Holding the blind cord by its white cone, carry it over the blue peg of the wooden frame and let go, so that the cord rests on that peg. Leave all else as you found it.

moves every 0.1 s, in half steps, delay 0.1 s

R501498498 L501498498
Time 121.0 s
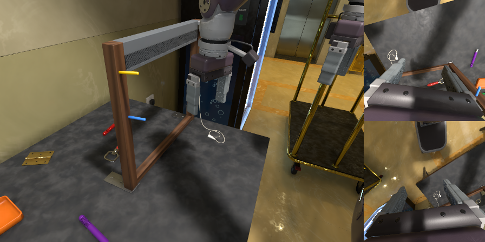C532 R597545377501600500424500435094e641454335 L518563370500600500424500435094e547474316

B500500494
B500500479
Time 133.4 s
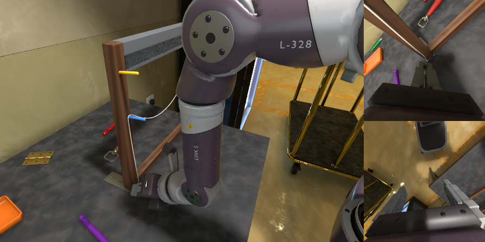C532 R616545379501600499412500453094e649454329 L473615345435562543576559528010e514510318

hold
hold
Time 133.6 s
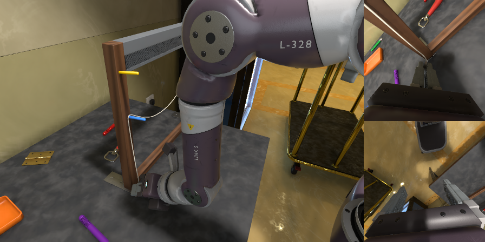C532 R616545379501600499412500453094e649454329 L473615345435562543576559528010e514510318

hold
L501498498500500500522
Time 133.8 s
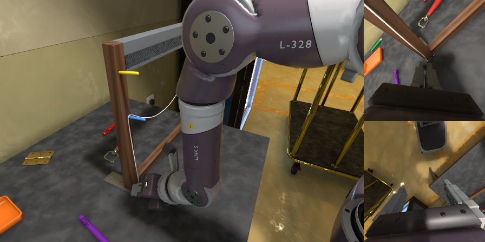C532 R616545379501600499412500453094e649454329 L473615345435562543576559528010e514510318

hold
hold
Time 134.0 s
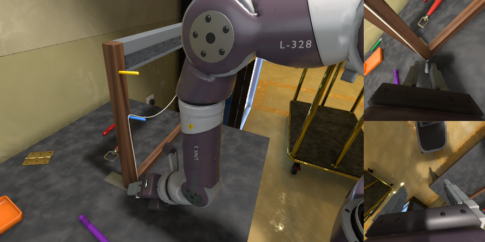C532 R616545379501600499412500453094e649454329 L473615345435562543576559528032e514510318

L510494495
L522490488
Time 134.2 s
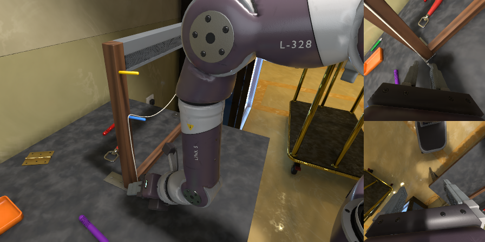C532 R616545379501600499412500453094e649454329 L473615344435562543576559528032e514510318

L537482476
L549472467
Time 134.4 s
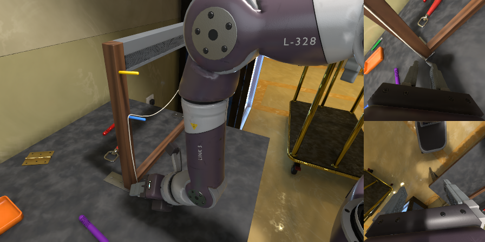C532 R616545379501600499412500453094e649454329 L476614343435562543576559528032e514509317

L557456463
L558442461
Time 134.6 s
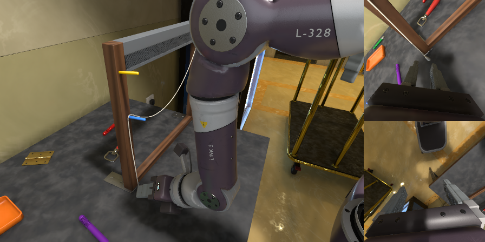C532 R616545379501600499412500453094e649454329 L482610339435563543576559528032e516507316

L554438463
L547440468
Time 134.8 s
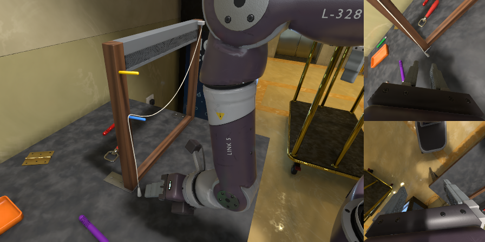C532 R616545379501600499412500453094e649454329 L488604335435562543576559528032e519501314

L538452474
Re500502500 L528466482e513472491
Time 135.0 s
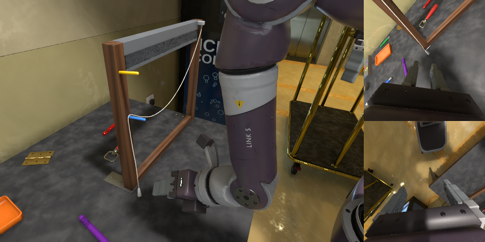C532 R616545379501600499412500453094e649454329 L492598332435562543576559528032e522495312

L515480491
hold
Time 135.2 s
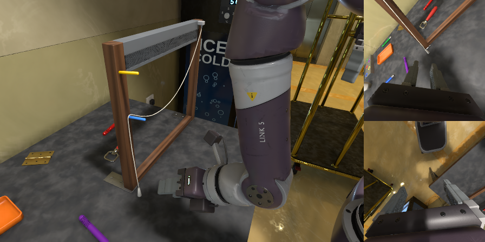C532 R616545379501600499412500453094e649454329 L495595330435563543576559528032e524492311

hold
hold
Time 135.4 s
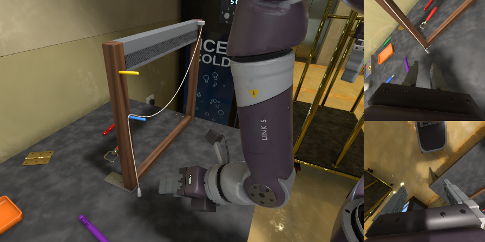C532 R616545379501600499412500453094e649454329 L495595330435562543576559528032e524491311

hold
hold
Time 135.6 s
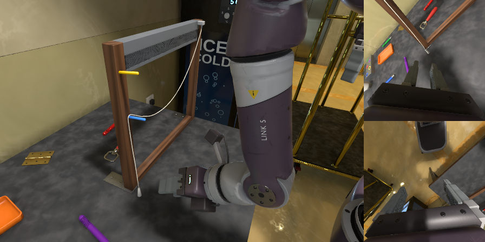C532 R616545379501600499412500453094e649454329 L495595330435562543576559528032e524491311

hold
hold
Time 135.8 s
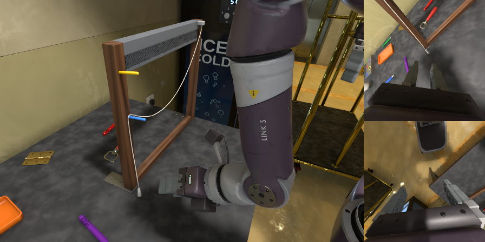C532 R616545379501600499412500453094e649454329 L495595330435562543576559528032e524491311

hold
hold
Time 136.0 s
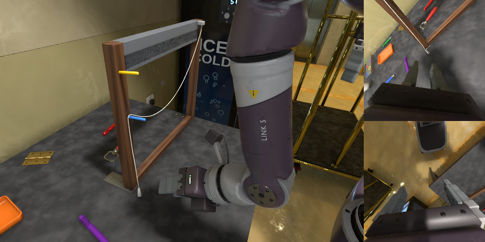C532 R616545379501600499412500453094e649454329 L495595330435562543576559528032e524491311

done
